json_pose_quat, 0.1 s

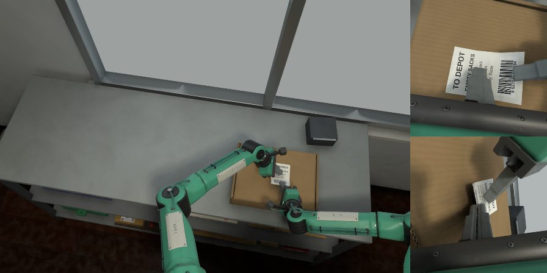R 594 -12 109, 81 20 -55, 56 0 83, 0. L 655 1 98, 0 -62 -79, -100 1 -1, 0. Base. Camera 87 224 1457, 45 7 -89, 15 -99 0
{"right": {"position": [0.594, -0.012, 0.109], "rotation": [0.265, 0.590, 0.654, 0.393], "gripper": 0.000}, "left": {"position": [0.655, 0.001, 0.098], "rotation": [0.230, 0.664, -0.673, 0.231], "gripper": 0.000}, "base": [0.000, 0.000, 0.000]}

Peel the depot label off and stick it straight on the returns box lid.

{"right": {"position": [0.594, -0.012, 0.110], "gripper": 0.014}, "left": {"position": [0.655, 0.001, 0.097]}}
